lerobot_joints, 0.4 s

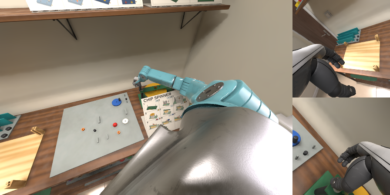R joints 29 52 -30 80 36 -57 36, 520 -468 163, -2 0 -100, 94 -34 -1, 43, tips 15 23 123, 24 81 125, 6 81 125. L joints 47 71 -14 122 65 -102 45, 411 401 464, 0 0 -100, -97 -26 0, 60, tips 15 -9 125, 23 -84 126, 7 -85 126. Torso joints 497. Base. Head -49 48. Camera 73 -59 703, 45 -51 -74, -75 -66 0
{"right_j1.pos": 29.3, "right_j2.pos": 51.9, "right_j3.pos": -30.0, "right_j4.pos": 80.0, "right_j5.pos": 36.3, "right_j6.pos": -57.3, "right_j7.pos": 36.0, "right_grip.pos": 45, "right_thumb_x.pos": 15.5, "right_thumb_y.pos": 23.1, "right_thumb_z.pos": 123.2, "right_index_x.pos": 24.0, "right_index_y.pos": 81.0, "right_index_z.pos": 125.2, "right_middle_x.pos": 6.3, "right_middle_y.pos": 81.0, "right_middle_z.pos": 125.4, "left_j1.pos": 47.3, "left_j2.pos": 70.9, "left_j3.pos": -13.9, "left_j4.pos": 121.6, "left_j5.pos": 64.6, "left_j6.pos": -101.8, "left_j7.pos": 45.3, "left_grip.pos": 63, "left_thumb_x.pos": 15.1, "left_thumb_y.pos": -9.1, "left_thumb_z.pos": 124.5, "left_index_x.pos": 23.4, "left_index_y.pos": -83.8, "left_index_z.pos": 125.5, "left_middle_x.pos": 6.5, "left_middle_y.pos": -84.6, "left_middle_z.pos": 125.6, "t1.pos": 497.4, "forward.pos": 0.0, "left.pos": 0.0, "turn_left.pos": 0.0, "pan.pos": -48.6, "tilt.pos": 47.6}

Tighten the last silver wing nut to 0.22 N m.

{"right_j1.pos": 29.8, "right_j2.pos": 51.8, "right_j3.pos": -29.9, "right_j4.pos": 79.5, "right_j5.pos": 36.3, "right_j6.pos": -57.0, "right_j7.pos": 35.7, "right_grip.pos": 46, "right_thumb_x.pos": 16.0, "right_thumb_y.pos": 20.8, "right_thumb_z.pos": 123.7, "right_index_x.pos": 24.0, "right_index_y.pos": 81.2, "right_index_z.pos": 125.2, "right_middle_x.pos": 6.3, "right_middle_y.pos": 81.1, "right_middle_z.pos": 125.3, "left_j1.pos": 47.4, "left_j2.pos": 70.9, "left_j3.pos": -14.0, "left_j4.pos": 121.5, "left_j5.pos": 64.6, "left_j6.pos": -101.9, "left_j7.pos": 45.2, "left_grip.pos": 63, "left_thumb_x.pos": 15.2, "left_thumb_y.pos": -9.1, "left_thumb_z.pos": 124.5, "left_index_x.pos": 23.4, "left_index_y.pos": -83.5, "left_index_z.pos": 125.5, "left_middle_x.pos": 6.6, "left_middle_y.pos": -84.8, "left_middle_z.pos": 125.6, "t1.pos": 497.4, "forward.pos": -0.1, "left.pos": 0.1, "turn_left.pos": 0.0, "pan.pos": -48.6, "tilt.pos": 47.6}
